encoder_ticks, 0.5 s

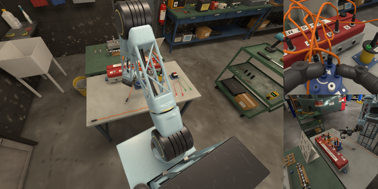R joints 2 43 2 126 50 -56 81, 737 -179 234, 62 -64 -46, -72 -69 -3, 22, tips 0 -23 158, 30 125 157, 0 21 160, -30 124 157. Torso joints 632. Base. Camera 5 171 974, 53 -27 -81, -45 -89 0
2068,2542,2066,3477,2617,1409,2975,22,0,-23,158,30,125,157,0,21,160,-30,124,157,632,0,0,2048

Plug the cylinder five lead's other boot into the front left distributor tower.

2099,2514,2193,3417,3083,1599,2647,22,0,-23,158,30,125,157,0,22,161,-30,126,156,631,0,0,2048
